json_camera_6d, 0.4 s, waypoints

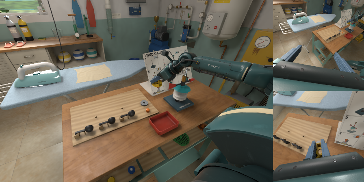R 97 -61 667, -59 35 73, 54 -50 68, 17. L -514 134 58, 18 -5 98, 96 23 -17, 110. Base. Head -35 36. Camera 533, 0 -81 -58
{"right": {"position": [0.097, -0.061, 0.667], "rotation": [-0.597, -0.796, -0.103, 0.544, -0.495, 0.678], "gripper": 0.017}, "left": {"position": [-0.514, 0.134, 0.058], "rotation": [0.217, -0.972, -0.089, 0.958, 0.230, -0.169], "gripper": 0.110}, "base": [0.000, 0.000, 0.000], "head": [-0.609, 0.623]}

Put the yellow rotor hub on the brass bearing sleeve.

{"right": {"position": [0.236, -0.140, 0.617], "rotation": [-0.593, -0.798, -0.110, 0.538, -0.494, 0.683], "gripper": 0.000}, "left": {"position": [-0.514, 0.134, 0.058], "rotation": [0.218, -0.972, -0.089, 0.958, 0.230, -0.169], "gripper": 0.110}, "base": [0.000, 0.000, 0.000], "head": [-0.609, 0.623]}
